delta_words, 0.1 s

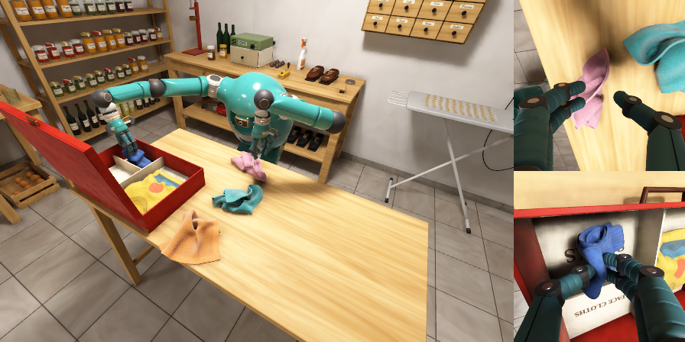R -529 634 889, 31 93 -19, 80 -36 -48, 3, tips 0 -10 145, 12 11 147, -12 10 147. L 41 575 825, 0 100 1, -65 1 -76, 35, tips 0 27 145, 12 -25 147, -12 -26 147. Base. Camera 714, 3 63 78, 100 -5 0

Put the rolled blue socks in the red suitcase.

R left 1 down 2 away 1 tipaway 1 tipleft 2 close 3t500515493i500489496m500487494 L right 0 close 1t500500500i500500500m500500500 B500500500
